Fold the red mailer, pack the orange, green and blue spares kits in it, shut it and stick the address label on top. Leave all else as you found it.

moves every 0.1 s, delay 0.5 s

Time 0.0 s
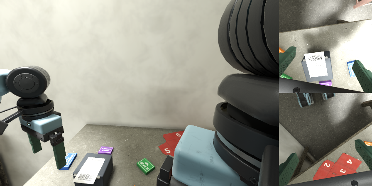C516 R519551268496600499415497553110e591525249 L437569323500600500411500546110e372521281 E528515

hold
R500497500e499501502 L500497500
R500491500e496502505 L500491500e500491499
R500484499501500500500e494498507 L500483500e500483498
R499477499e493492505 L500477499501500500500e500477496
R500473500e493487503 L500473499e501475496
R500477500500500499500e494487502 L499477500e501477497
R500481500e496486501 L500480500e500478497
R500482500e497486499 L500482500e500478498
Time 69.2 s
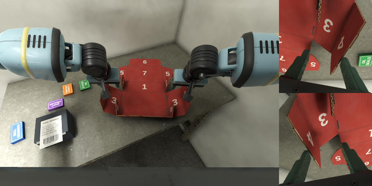C552 R545609341503593537400500508060e611536288 L466607343498593538400499497060e400534294 E500552

R528524499494499501500 L471525500493501500500e486508492
R527523499492499501500e509506492 L473523500491502500500e488508493
R524515499491497501500e506502494 L476515500491503500500
R518503499491496501500 L480504500491503500500
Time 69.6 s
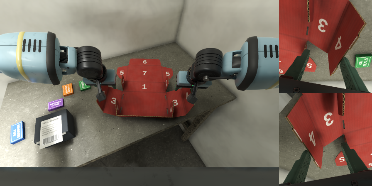C552 R552613340503593537400500508060e617539284 L459612343498593537400499497059e394537291 E500552

R504487497490497500500 L494488501491502500500
R489473495489500500509 L508475504490501500500
R477472493492508501500 L517474510492500501500
R469481488494516501512 L521482515494500501497
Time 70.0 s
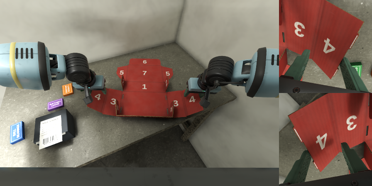C552 R565623340502596527400500505060e622542280 L447622343499596527400500499059e388540287 E500552

R463491484496520501500e480492516 L525491521495500500500
R459498481497522501510 L528497526497500500497
R457502480497522501500 L530501528498500501500
R457501480497522501511 L531503529497500500500
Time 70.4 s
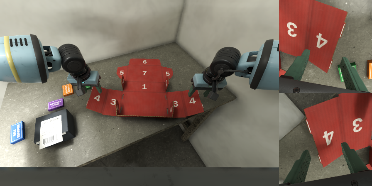C552 R564616338500599512400500504069e619538282 L446615345501599513400500503059e392537290 E500552

R458502480497522501500 L530503528497500500500
R459502481497521502510 L528503527498500501496
R466501484498518502500e476500512 L523502523499500500500
R475501488498514501500e480498509 L517502518499499500500
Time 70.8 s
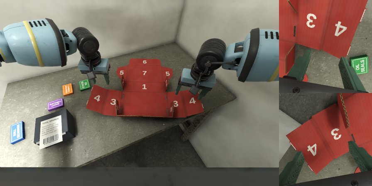C552 R545613330502600506408499538089e609536290 L459612356500600506400500503054e409539298 E500552

R479501490499511501500 L514501515
R480501491499510501500 L514501514500500500500
R486500493499507500500 L510502509
L504500504500500501500
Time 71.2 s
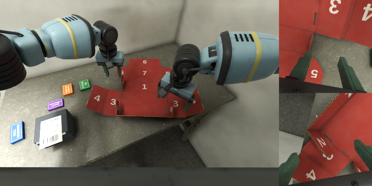C552 R529613322501600502422500563110e598537296 L471613366500600502400500503050e430545303 E500552

hold
L499500500500500500500
hold
hold
